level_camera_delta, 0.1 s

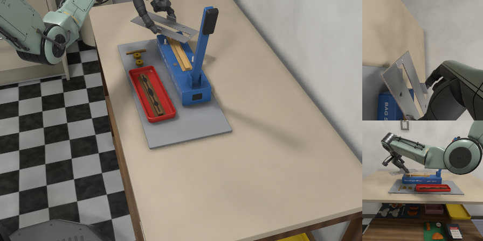R -64 712 1213, 53 77 -35, 57 -2 82, 53, tips 19 7 149, 19 104 150, 8 54 76, -13 52 67. Camera 838, -1 69 72, 100 1 0

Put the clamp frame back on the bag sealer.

R518499466499526500485t500520499i501481499m500500500r500500500
